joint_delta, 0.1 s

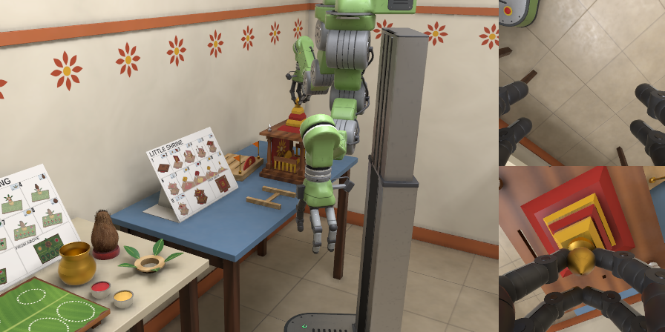R joints 82 28 27 63 109 161 79, 159 -716 350, 1 0 -100, 62 -79 1, 14, tips 19 -15 146, 18 15 146, -18 5 143, -18 -5 143. L joints 74 -25 75 63 61 -149 -88, 182 560 312, 0 0 -100, -27 96 1, 92, tips 19 54 147, 18 -54 147, -18 -54 146, -18 54 147. Torso joints 843. Base. Camera 286 1676 895, 4 -94 -34, -100 -5 0

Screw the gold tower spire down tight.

R502484505517459543742487t500520491i500472486m500483491r500517491 L500500500500500500500501t500500500i500500500m500500500r500500500 B500500500
